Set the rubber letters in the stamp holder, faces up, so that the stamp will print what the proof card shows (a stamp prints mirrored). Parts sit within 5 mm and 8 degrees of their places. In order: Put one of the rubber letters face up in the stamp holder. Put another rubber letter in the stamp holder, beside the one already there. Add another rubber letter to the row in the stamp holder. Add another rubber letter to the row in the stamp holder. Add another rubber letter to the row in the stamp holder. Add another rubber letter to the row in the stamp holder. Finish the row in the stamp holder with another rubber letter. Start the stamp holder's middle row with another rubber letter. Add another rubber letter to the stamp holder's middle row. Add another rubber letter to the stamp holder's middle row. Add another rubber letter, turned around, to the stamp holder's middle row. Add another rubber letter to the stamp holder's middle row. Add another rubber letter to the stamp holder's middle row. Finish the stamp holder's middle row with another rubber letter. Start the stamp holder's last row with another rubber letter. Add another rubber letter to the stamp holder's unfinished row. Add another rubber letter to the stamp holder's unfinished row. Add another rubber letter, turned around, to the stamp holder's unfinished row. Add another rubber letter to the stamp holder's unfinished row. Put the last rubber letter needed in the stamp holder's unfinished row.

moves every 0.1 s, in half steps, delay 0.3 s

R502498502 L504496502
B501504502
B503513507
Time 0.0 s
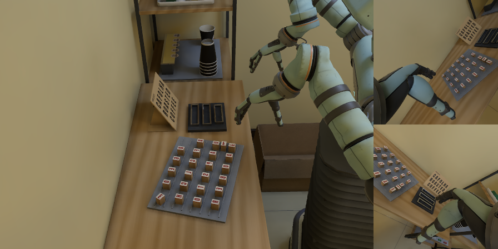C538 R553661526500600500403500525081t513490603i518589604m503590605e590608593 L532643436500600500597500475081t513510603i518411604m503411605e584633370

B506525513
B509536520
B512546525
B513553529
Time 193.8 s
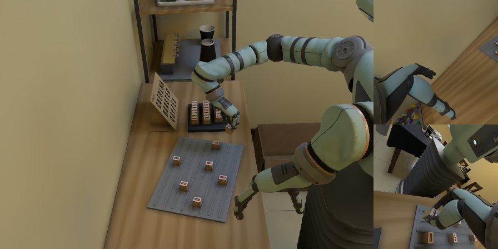C538 R520702507501600500560500420008t513524604i513552605m506537555e569653553 L523626353500600500600500497081t513510603i518411604m503411605e598605304

R492496553498584500500
R492496553500584500500
R492498553500584502500
R492498553500586502500
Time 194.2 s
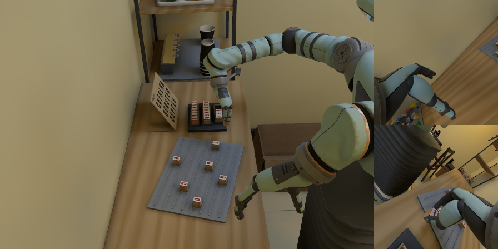C538 R519702519500600500499500400008t513524604i513552605m506538553e585651562 L523625353500600500600500497081t513510603i518411604m503411605e598605304

R492496551500586500500
R492496551500584500500
R492496551500584502500
R494498551500584502500
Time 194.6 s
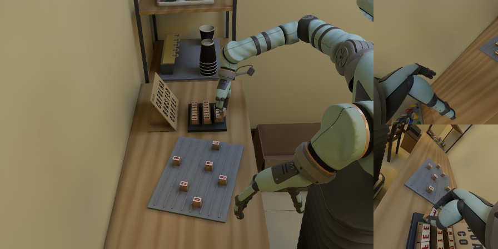C538 R517702532501600500437501422008t513524604i513552605m506538553e598641566 L523625354500600500600500497081t513510603i518411604m503411605e598604304

R496496547498578502500
R495496541498568502500
R496500531500550500500
R496504521502532500500
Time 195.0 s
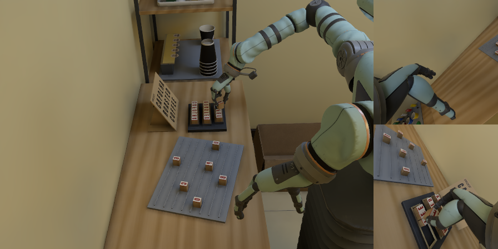C538 R515702543500600500403500474008t513524604i513552605m506538553e602629567 L523626353500600500600500497081t513510603i518411604m503411605e598604304

R499508510500518500500
R502512502
R502510500
R502504500
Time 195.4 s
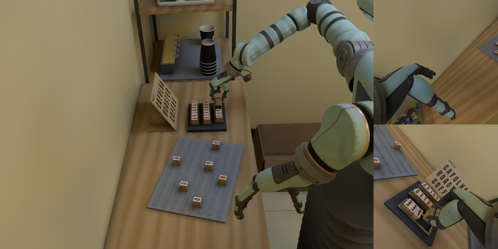C538 R514704548500600499400500502008t513524604i513552605m506538553e602629567 L523626353500600500600500497081t513510603i518411604m503411605e598604304

hold
hold
hold
hold
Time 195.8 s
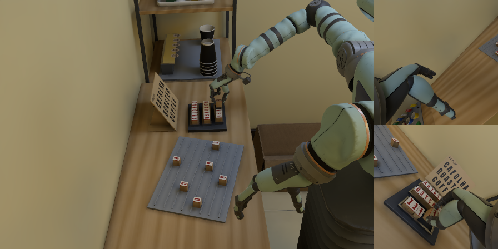C538 R514705548500600500400500502008t513524604i513552605m506538553e602631567 L523625353500600500600500497081t513510603i518411604m503411605e598604304

hold
hold
R502496498
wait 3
R500500500502500502500
R500504500502502502500
R500510500500502502500
R502516500
R502518496
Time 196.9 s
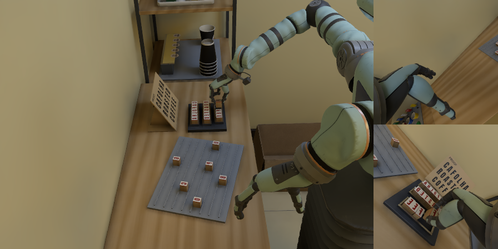C538 R514706548499600500400499502008t513524604i513552605m506538553e602632567 L523625353500600500600500497081t513510603i518411604m503411605e598604304

R501518494
R502518496
R504518498
R504514500
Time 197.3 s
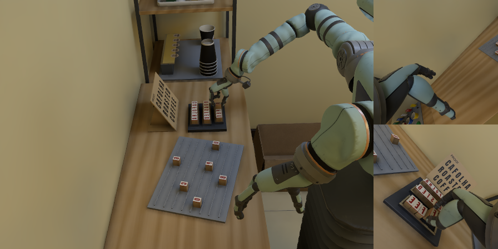C538 R514710548499600500400499503008t513524604i513552605m506538553e602637567 L523625353500600500600500497081t513510603i518411604m503411605e598604304

R500516500t504528488i505475488
R500512500
R502508500
hold
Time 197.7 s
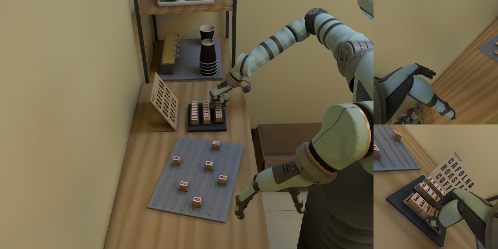C538 R514713547499600501400499503009t512524604i513552605m506538553e602640567 L524625353500600500600500497081t513510603i518411604m503411605e598604304

hold
R502504500t504521492i504480492
R502500500t501507498i501493498
R502498500t500499500i499500500
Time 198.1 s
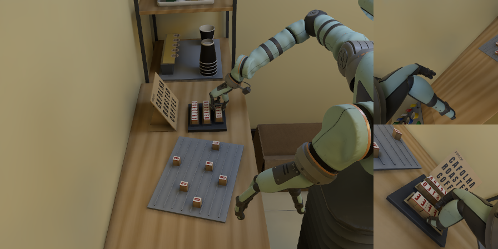C538 R514714547499600501400499503008t512524604i513552605m506538553e602640567 L524626353500600500600500497081t513510603i518411604m503411605e598604304

Rt499499500i496501500
Rt500499500i499502500
R502496500t500499500i499502500
R502490500500500498500t500496500i499505500m500500501
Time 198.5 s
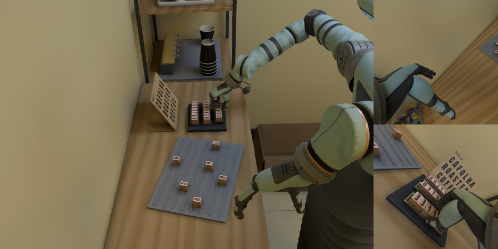C538 R514714547499600500400499503012t512522604i514554605m506538553e602640567 L523626353500600500600500497081t513510603i518411604m503411605e598604304

R502484500t500495500i499505500m500499505
R502470498t501497500m500500505
R502458496i500502500m499500505
R498458482m499500505
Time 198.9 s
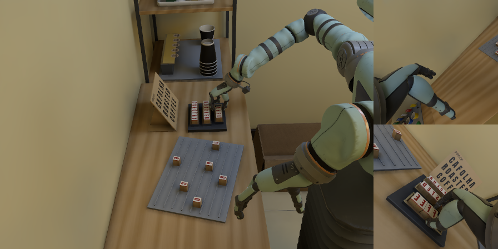C538 R514713547500600500400500503017t512519604i513558605m506537555e602639567 L523625353500600500600500497081t513510603i518411604m503411605e598604304

R494464464500502500500
R490478437500504500500t500501501
R485492411498506500500
R481496391498506500500m500500501
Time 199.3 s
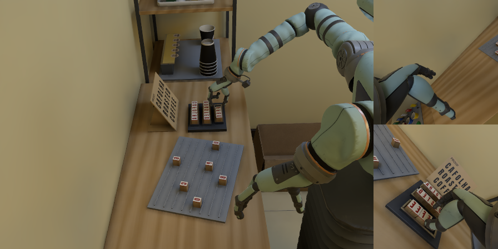C538 R513705543500600501400500503019t512517604i513560605m505537561e601634567 L523625353500600500600500497081t513510603i518411604m503411605e598604304

R478496382500508500500
R478498380500508500500
R478498380500508500500
R479496378500508500500
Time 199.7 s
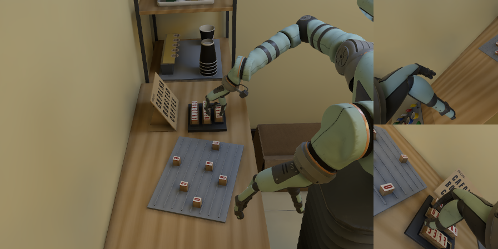C538 R508704521500600500400500509018t513518605i513561605m505537562e590649564 L523625353500600500600500497081t513510603i518411604m503411605e598604304

R479496378500506500500
R480498382500506500500
R480498382500508500500
R480498380500508500500
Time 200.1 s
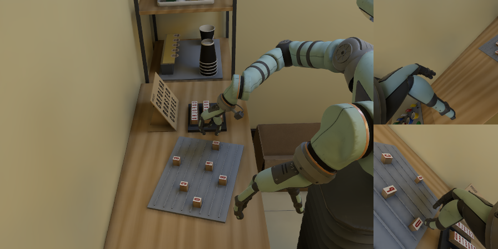C538 R502704493500600500401500515018t513518605i513561605m505537562e571664550 L523626353500600500600500497081t513510603i518411604m503411605e598604304

R480498380500508500500
R480496382500508500500
R480496384498508500500
R481498391498506502500e459496394
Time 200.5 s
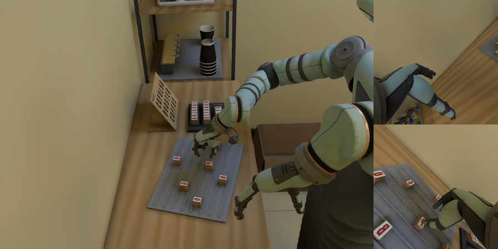C538 R497704466500600500402500521018t513518605i513561605m505537562e554672527 L523626353500600500600500497081t513510603i518411604m503411605e598604304

R485498405500506502500
R490504431
R493510459498502500500
R496516482
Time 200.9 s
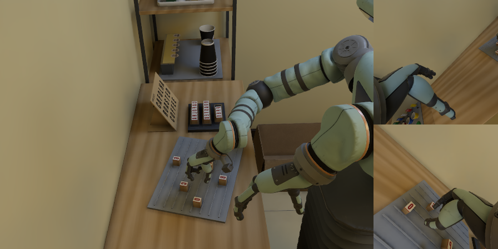C538 R492704442500600501404500526018t513518605i513561605m505537562e544672504 L523626353500600500600500497081t513510603i518411604m503411605e598604304

R500518498
R502514502
R502506502
hold
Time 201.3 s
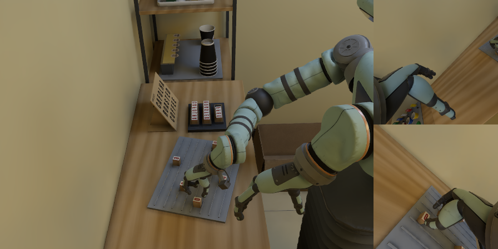C538 R491708436500600500404500527018t513518605i513561605m505537562e544673498 L523626353500600500600500497081t513510603i518411604m503411605e598604304

R502498502
hold
hold
hold
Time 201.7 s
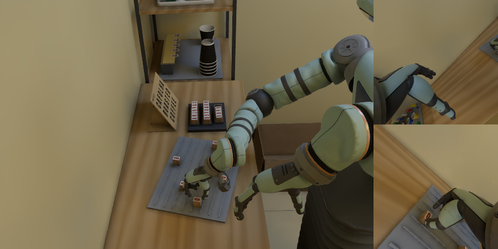C538 R491709436500600500404500527018t513518605i513561605m505537562e544673498 L523626353500600500600500497081t513510603i518411604m503411605e598604304

hold
R502496504
hold
R502498504
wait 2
R502496502
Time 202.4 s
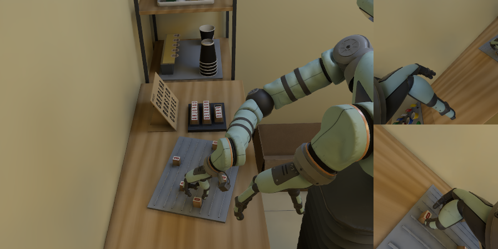C538 R491709436500600500404500527018t513518605i513561605m505537562e544673498 L523626353500600500600500497081t513510603i518411604m503411605e598604304

R502500502
R502506500
R504512500
R502518502
R502518502
R502512502
